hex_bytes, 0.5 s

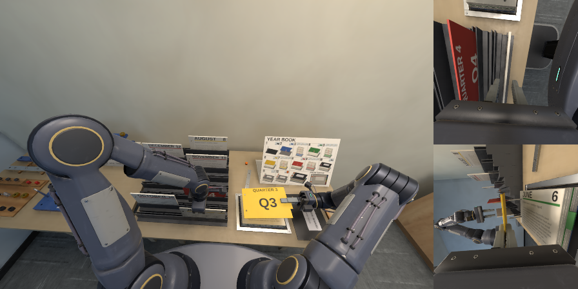R 314 674 299, -99 16 5, 16 99 -1, 3. L -65 636 258, 0 100 0, -6 0 -100, 26. Base. Camera 1595, 0 70 71, 100 0 0

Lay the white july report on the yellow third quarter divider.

7FE9348357FD81C80AFFF8017FA9BB800800800C2A800800800
